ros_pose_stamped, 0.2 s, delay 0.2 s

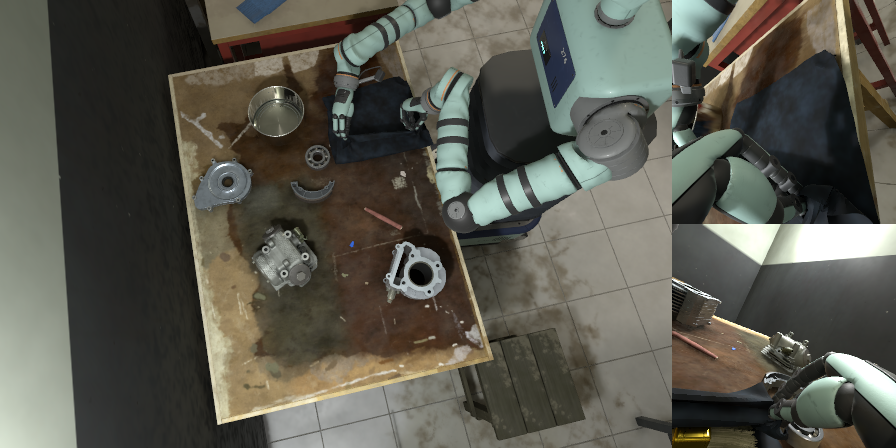R 546 3 55, -8 54 -84, 55 72 42, 0, tips 14 44 103, 18 54 105, 3 44 104. L 367 -8 48, -4 30 -95, -81 55 21, 0, tips 13 -27 104, 18 -37 104, 3 -34 104. Base. Camera 633 538 1145, -3 -26 -97, -100 10 1
right_pose: {position: {x: 0.5464, y: 0.0030, z: 0.0550}, orientation: {x: -0.266, y: -0.920, z: -0.261, w: 0.119}}
right_gripper: {position: 0.0000}
right_thumb: {thumb_x: 0.0142, thumb_y: 0.0436, thumb_z: 0.1034}
right_index: {index_x: 0.0175, index_y: 0.0538, index_z: 0.1049}
right_middle: {middle_x: 0.0028, middle_y: 0.0436, middle_z: 0.1039}
left_pose: {position: {x: 0.3673, y: -0.0078, z: 0.0482}, orientation: {x: -0.450, y: 0.880, z: 0.143, w: 0.049}}
left_gripper: {position: 0.0000}
left_thumb: {thumb_x: 0.0127, thumb_y: -0.0273, thumb_z: 0.1038}
left_index: {index_x: 0.0179, index_y: -0.0368, index_z: 0.1036}
left_middle: {middle_x: 0.0034, middle_y: -0.0341, middle_z: 0.1036}
base: {forward: 0.0000, left: 0.0000, turn_left: 0.000}

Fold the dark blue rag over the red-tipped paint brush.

right_pose: {position: {x: 0.5498, y: -0.0056, z: 0.0228}, orientation: {x: -0.260, y: -0.907, z: -0.301, w: 0.135}}
right_thumb: {thumb_x: 0.0161, thumb_y: 0.0668, thumb_z: 0.0906}
right_index: {index_x: 0.0167, index_y: 0.0377, index_z: 0.0989}
right_middle: {middle_x: 0.0037, middle_y: 0.0378, middle_z: 0.1010}
left_pose: {position: {x: 0.3661, y: -0.0131, z: 0.0248}, orientation: {x: -0.448, y: 0.877, z: 0.164, w: 0.053}}
left_thumb: {thumb_x: 0.0157, thumb_y: -0.0514, thumb_z: 0.0932}
left_index: {index_x: 0.0153, index_y: -0.0224, index_z: 0.0948}
left_middle: {middle_x: 0.0043, middle_y: -0.0299, middle_z: 0.1001}
base: {forward: 0.0000, left: -0.0001, turn_left: 0.000}
